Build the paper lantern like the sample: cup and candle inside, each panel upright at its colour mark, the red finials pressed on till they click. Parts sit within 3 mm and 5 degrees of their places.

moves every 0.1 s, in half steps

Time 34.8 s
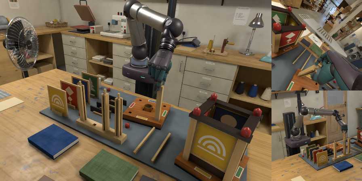C526 R526570414496600497457496410019t516523624i515572626m506542567r490541559l478540555e494508519

R440438481m500501506r500501505l501498503
R411450472501504497500l501499503
R383466462501504497500r500501503e458520487
R363474457501506497500m500501502r500500502l500500502e451530481
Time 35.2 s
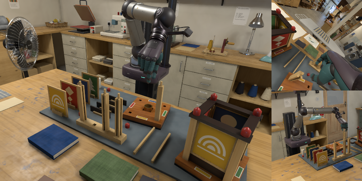C526 R513561410497600498455497411021t515522624i515572626m506543573r490541564l479539558e491509519

R354478454501506497500
R353480452500506496500r500499501
R361484456r500499501
R373490459501504497500
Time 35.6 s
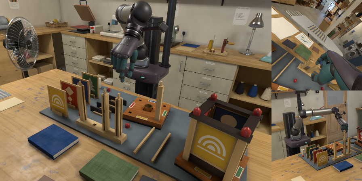C526 R490558402499600499453499412021t515522624i515572626m506544574r490541565l478538559e483515515

R396506469
R424524477
R454546489499502498500
R476562495
